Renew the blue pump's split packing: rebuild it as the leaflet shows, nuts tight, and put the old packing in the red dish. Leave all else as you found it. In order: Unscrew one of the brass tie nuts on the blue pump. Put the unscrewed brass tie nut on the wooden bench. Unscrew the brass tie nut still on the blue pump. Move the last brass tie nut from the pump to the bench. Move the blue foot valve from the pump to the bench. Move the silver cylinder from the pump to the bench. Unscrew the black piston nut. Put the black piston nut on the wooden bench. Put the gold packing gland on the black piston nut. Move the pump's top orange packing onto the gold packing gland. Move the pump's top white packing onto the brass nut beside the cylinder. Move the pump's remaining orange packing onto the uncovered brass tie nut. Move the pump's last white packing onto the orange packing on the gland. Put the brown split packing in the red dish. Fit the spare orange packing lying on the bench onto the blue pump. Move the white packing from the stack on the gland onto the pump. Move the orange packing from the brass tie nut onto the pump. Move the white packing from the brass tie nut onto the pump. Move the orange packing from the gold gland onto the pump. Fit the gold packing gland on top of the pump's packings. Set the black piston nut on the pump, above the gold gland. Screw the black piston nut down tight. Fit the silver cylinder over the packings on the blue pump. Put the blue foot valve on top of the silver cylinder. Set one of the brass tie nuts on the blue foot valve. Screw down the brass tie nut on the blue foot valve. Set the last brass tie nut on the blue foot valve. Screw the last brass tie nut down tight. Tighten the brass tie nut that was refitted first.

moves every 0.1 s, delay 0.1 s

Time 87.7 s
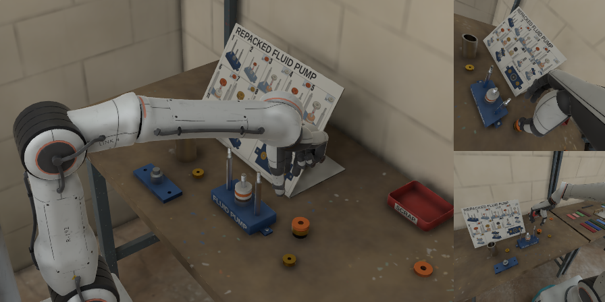C538 R533739539502600503539497592054t521529677i534604678m509603678r486557594l470556584e432661464

R461479523500497501500
R459494525
R465515521500498500500
R474532515500498501500
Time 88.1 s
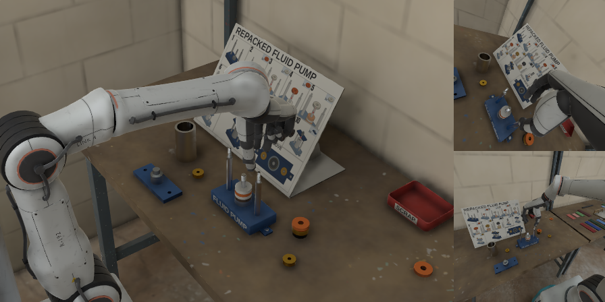C538 R517733550502600502536497593054t521529677i534604678m509603678r486557594l470556584e424662459

R487543507
R497544502501499501500
R501538499
R501531498
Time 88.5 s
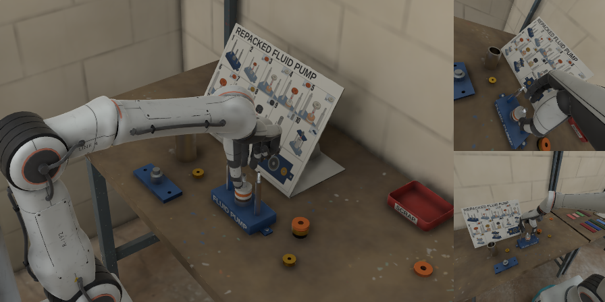C538 R512750553501600502534498594054t521529677i534604678m509603678r486557594l470556584e424662458

R501520498
R500511499
R500505499
hold
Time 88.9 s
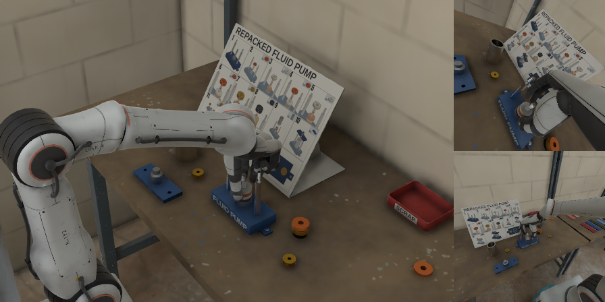C538 R512758553501600502534498594054t521529677i534604678m509603678r486557594l470556584e427661460

hold
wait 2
Rt500505500i500494500m500496500
Ri500493500m500495500
Rt500505500i500493500m500495500
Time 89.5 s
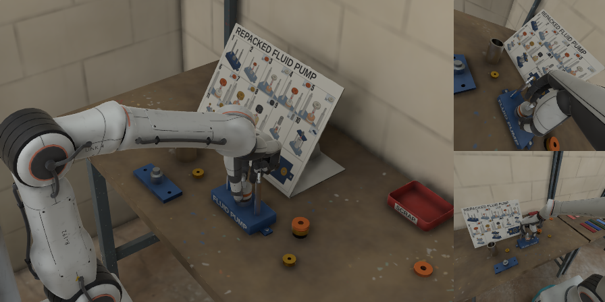C538 R512759553501600502535498594051t521530677i534602679m509602678r486557594l470556584e427661460

Rt500504500i500493500m500495500
Rt500504500i500493500m500495500
Rt500504500i500493499m500495500
Rt500505500i500493499m500495500
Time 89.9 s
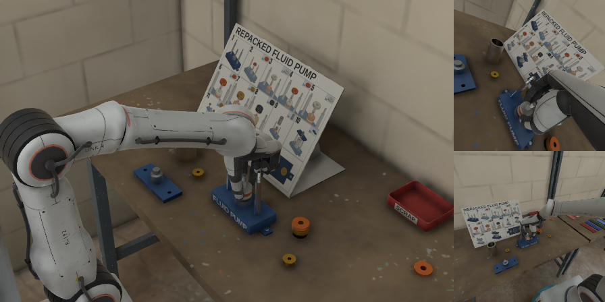C538 R512759553501600502535498594035t521537677i534591679m509594678r486557594l470556584e427661460

Rt500499500i500498500m500495500
Rt500502500m499500500
Rt501507498i499498499m500499499r500500499l500500499
Rt501512497i499495498m500497498r500500496l500500496
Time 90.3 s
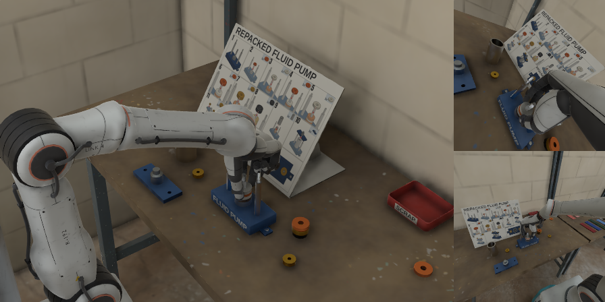C538 R512759553501600502535498594033t521537677i534590679m509592678r486557594l470556584e427661460

Rt501513497i499493498m500495498l501500496
R500495500r500500496l501501496
R500483499r500500496l501501496
R500469499r500500496
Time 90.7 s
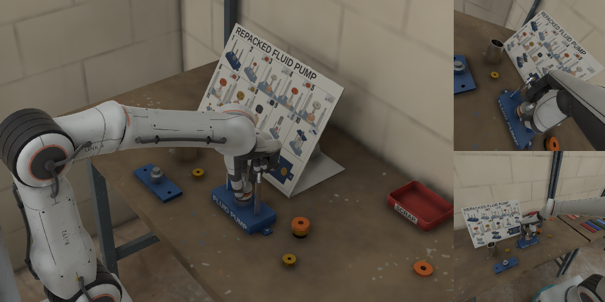C538 R512758553501600502535498594030t521539676i534589678m509591678r486557589l470556580e426661460

R500457499r500501496l500501497
R498453501r500501496l500501497
R493452506500502500500
R486461515500503500500r499501496l500501497
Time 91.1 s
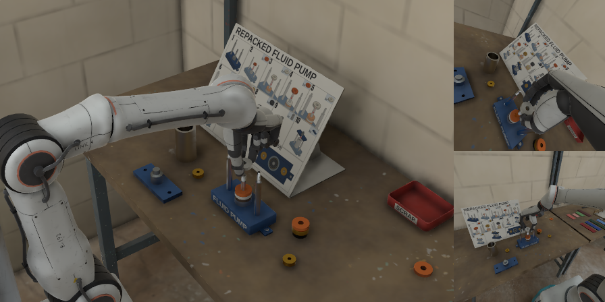C538 R511739553501600503535497594030t521539676i534589678m509591678r486558583l470558575e423662457

R475479527500504500500
R468498535499504500500
R465509537500503500500r500502499l500501499
R468517534501503500500
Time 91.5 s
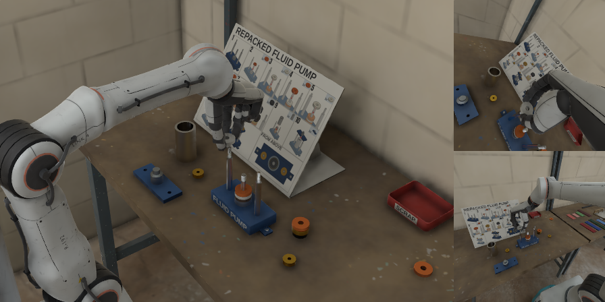C538 R502731564501600502540498592030t521539676i534589678m509591678r486559580l469559573e423662454

R473529529501504500500
R476538526501504501500
R478543523501503501500
R481544519501503500500
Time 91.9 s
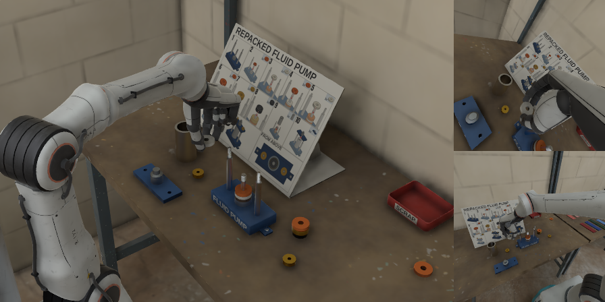C538 R489745579501600501546498589030t521539676i534589678m509591678r486560580l469560572e428661456

R486545514501503500500
R491543509502503500500
R497537503
R499528499501501500500
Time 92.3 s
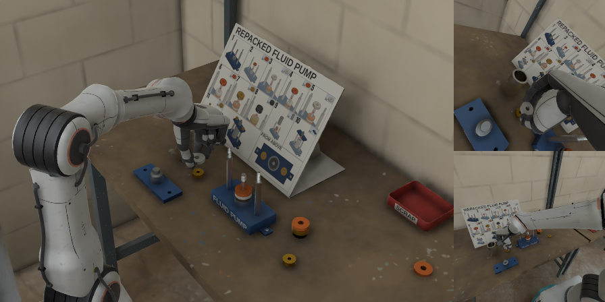C538 R483764585502600502550498587030t521539676i534589678m509591678r486560580l469560572e433661464

R500520498
R501511499
R501505498
hold
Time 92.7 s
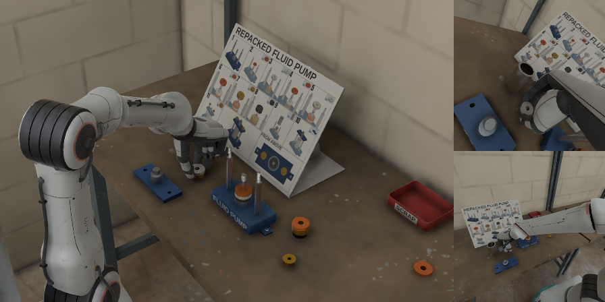C538 R483772585502600502550497586030t521539676i534589678m509591678r486560580l469560572e434661468

R500500499
hold
hold
hold
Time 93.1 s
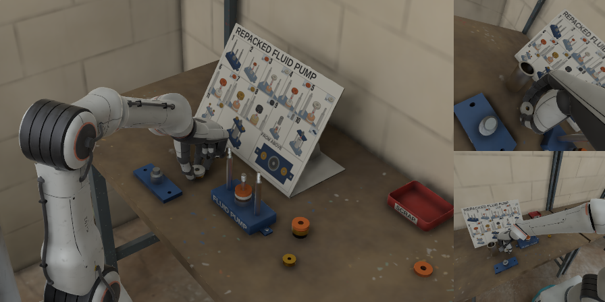C538 R483772585502600502550497586030t521539676i534589678m509591678r486560580l469560572e434661468

Rt500507499i499496499m500497499
Rt500501500i500499500m500499500
R500498499t500499500i500501500m500501500
Rt500499500i500502500m500502500
Rt500499500i500502500m500502500
Rt500498500i500503500m500503500
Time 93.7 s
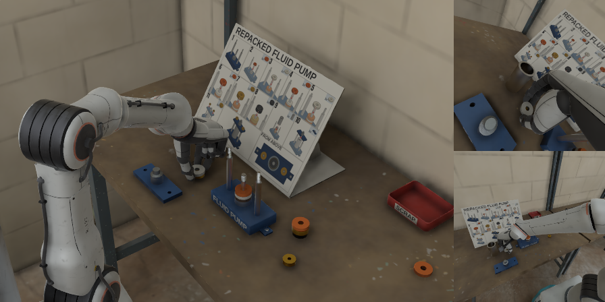C538 R483772585502600502550497586034t521537677i534591678m509593678r486560580l469560572e434661468

Rt500493500i500510500m500507500r500499502l501498503
Rt501492500i500512500m500509500r500499505l500498505
Rt501495500r500496507l501497508
Ri499503500r500498508
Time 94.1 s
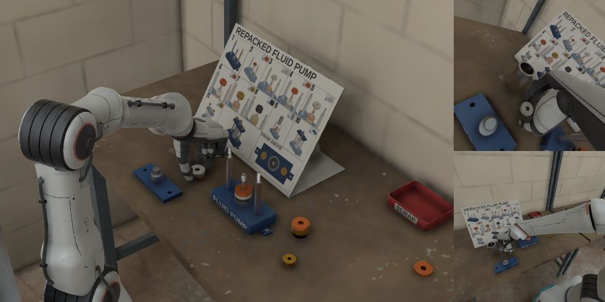C538 R483772585502600502550497586049t521531677i534601678m509600678r486559582l469558575e434661468

Rr500499506l500501504
Rr500501505l501500502
Rr500500503l501500502
R501500499r500500502
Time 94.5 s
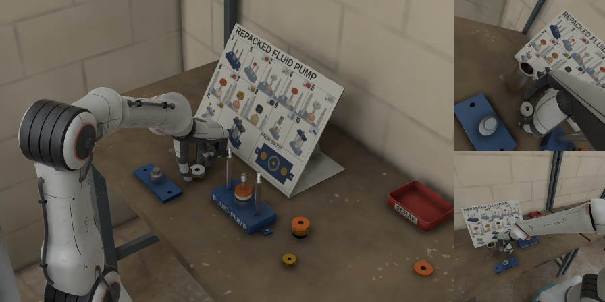C538 R483772585502600502550497586053t521529677i533604678m509603678r486557591l469557581e434661468

Rl500499502
Rr500500501
R500494499
R500482499
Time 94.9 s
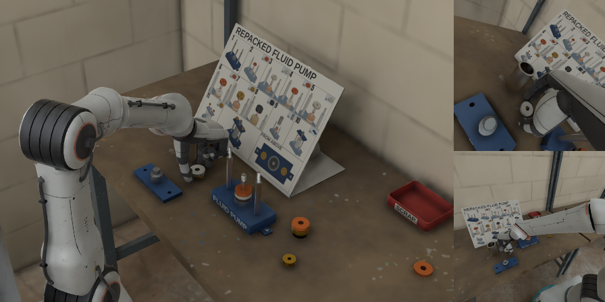C538 R483772585502600502550497586053t521529677i533604678m509603678r486557593l469555584e434661468

R500468499
R500456498500499500500
R503452495500498500500
R512457485500497500500
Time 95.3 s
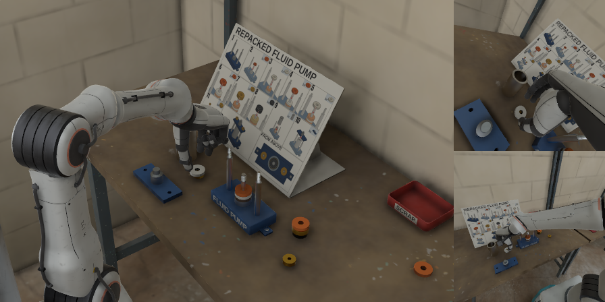C538 R483759585502600503550497587053t522529677i533604678m509603678r486557594l469555584e432661463

R521462477499496500500
R525463472499496501500
R527463470500496501500
R528466468500495500500
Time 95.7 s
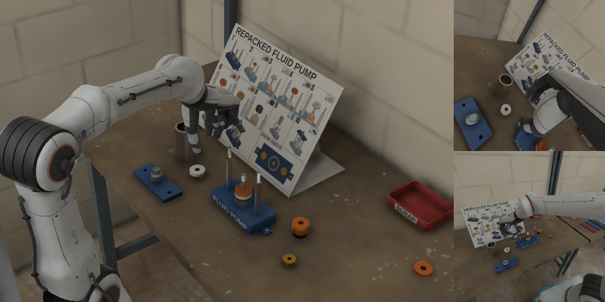C538 R491742577502600503545497589053t522529677i533604678m509603678r486557594l469555584e427662455

R531474466499495500500
R534487463499496500500
R533504464499496500500
R527523470499496500500
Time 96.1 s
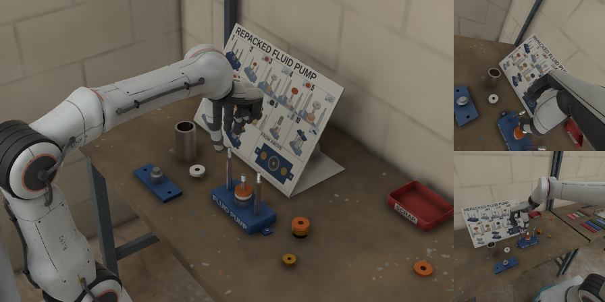C538 R504731562501600503539496592053t522529677i533604678m509603678r486557594l469555584e422662454

R519539480499497500500
R510548490
R502546497
R499539499
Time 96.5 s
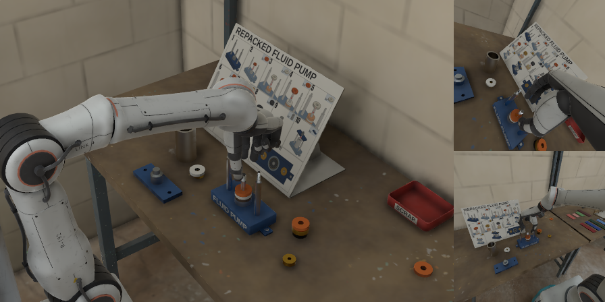C538 R512745553500600503534497594053t522529677i533604678m509603678r486557594l469555584e424662458

R500530499
R500520499
R500510500
R499504500
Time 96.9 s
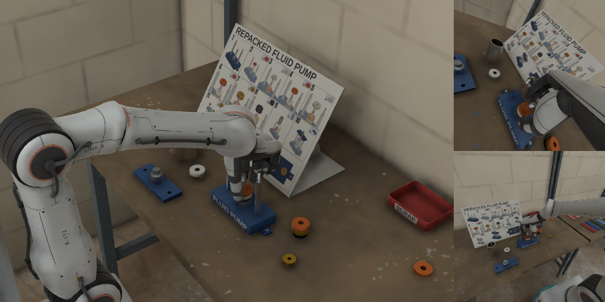C538 R512759553501600503535497594053t522529677i533604678m509603678r486557594l469555584e427661460

R500501499
R500500499
hold
hold
Rt500502500i500497500m500498500
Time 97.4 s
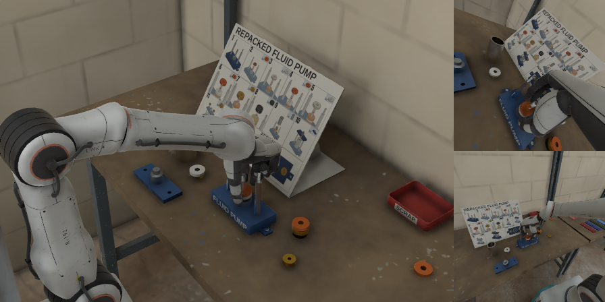C538 R512761553501600503535497594053t522529677i533604678m509603678r486557594l469555584e427661460

Rt500505500i500494500m500495500
Rt500505500i500494500m500495500
Rt500505500i500494500m500495500
Rt500504500i500494500m500495500
Rt500504500i500494500m500495500
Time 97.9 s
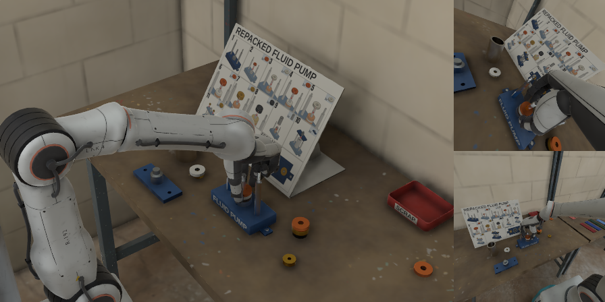C538 R512761553501600503535497594043t522534677i533597678m509598678r486557594l469555584e427661460

Rt499504500i500494500m500495500
Rt499505500i500494500m500495500
Rt500499500i500499500m500495500
Rt501504499i500497499m500499499
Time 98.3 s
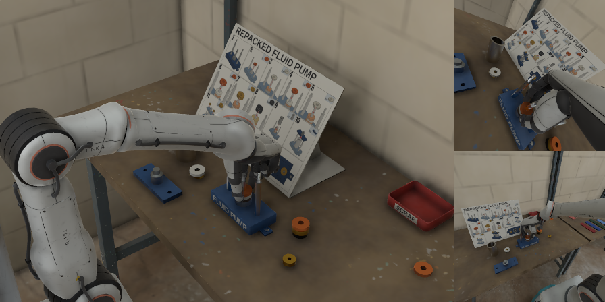C538 R512761553501600503535497594032t521537677i534590679m509592678r486557594l469555584e427661460

Rt501510497i499495498m500498498r500501497l501501498
Rt501511498r500500496l501501496
R500499499r500500496
R500490499m500497499r500500496l501501496
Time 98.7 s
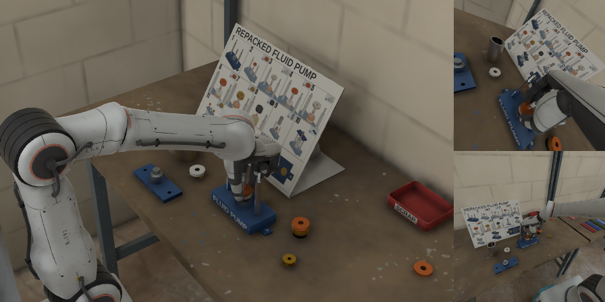C538 R512761553501600503535497594031t521538676i534590678m509591677r486557591l470556582e427661460

R500477499r500500496l501501497
R500465499t501510498i499494499m499496499r500500496l501501497
R500456499t501511498r499501496l500501497
R501452497t501512497i499493498m500495498r499501496l500500497
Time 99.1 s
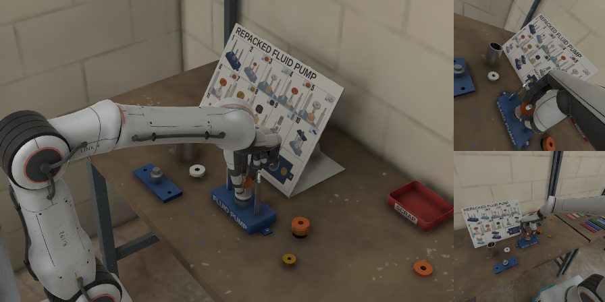C538 R512754553501600503535497594031t521538677i534590678m509591677r486557587l470557578e424662458

R504452493499501500500r500501496l500501497
R511465481499503500500r500501497l500501497
R518481467500503501500
R523493459500503501500r499502498
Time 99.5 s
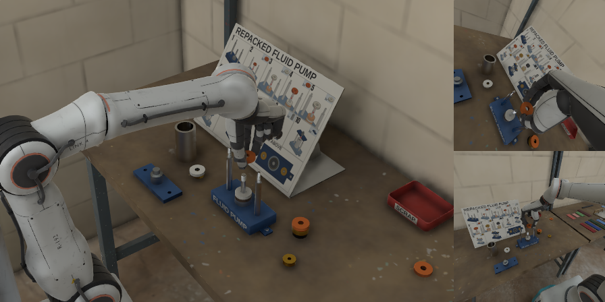C538 R514733549502600502537497593030t521539677i534589678m509591677r486558581l469559573e420662456

R525499457499503500500
R524509458499503500500
R522520461499503500500
R519531466499503501500
